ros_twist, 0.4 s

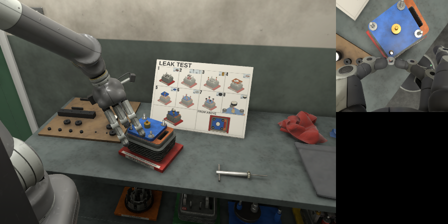R 399 -235 154, 8 -34 -94, -98 -22 0, 13, tips 0 -21 158, 30 100 174, 0 15 160, -30 101 174. Base. Camera -328 -270 622, 85 -14 -52, -16 -99 0

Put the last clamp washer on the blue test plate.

twist: {linear: {x: 0.003, y: -0.014, z: -0.015}, angular: {x: 0.00, y: 0.00, z: 0.00}}
gripper: {position: 0.000}
thumb: {thumb_x: 0.000, thumb_y: 0.000, thumb_z: 0.000}
index: {index_x: 0.000, index_y: 0.000, index_z: 0.000}
middle: {middle_x: 0.000, middle_y: 0.000, middle_z: 0.000}
ring: {ring_x: 0.000, ring_y: 0.000, ring_z: 0.000}
cmd_vel: {linear: {x: 0.000, y: 0.000}, angular: {z: 0.000}}
